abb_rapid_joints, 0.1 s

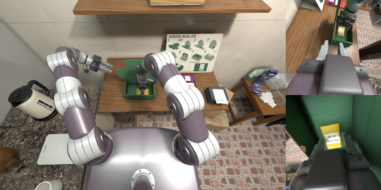R joints -24 54 17 76 -1 34 -64, 488 3 34, -1 -1 -100, 100 -2 -1, 66. L joints 24 66 -1 62 -131 -86 48, 557 222 190, -1 -83 -56, -100 0 2, 34. Torso joints 841. Base. Head 0 60. Camera 12 2 790, 50 0 -87, 0 -100 0
T_ROB_R: MoveAbsJ [-24.3,54.2,16.7,76.0,-0.6,33.5,-63.9], vmax, fine, tool0;
T_ROB_R: g_MoveTo 65.6;
T_ROB_L: MoveAbsJ [23.6,66.2,-1.3,62.3,-130.7,-86.0,47.6], vmax, fine, tool0;
T_ROB_L: g_MoveTo 34.4;
Set_torso [841.0];
Set_base [0.0,0.0,0.0];
Set_head [0.0,60.1];

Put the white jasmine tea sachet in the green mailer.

T_ROB_R: MoveAbsJ [-23.5,45.2,15.7,81.0,-0.5,38.4,-64.8], vmax, fine, tool0;
T_ROB_L: MoveAbsJ [23.6,66.1,-1.2,62.5,-130.7,-85.9,47.5], vmax, fine, tool0;
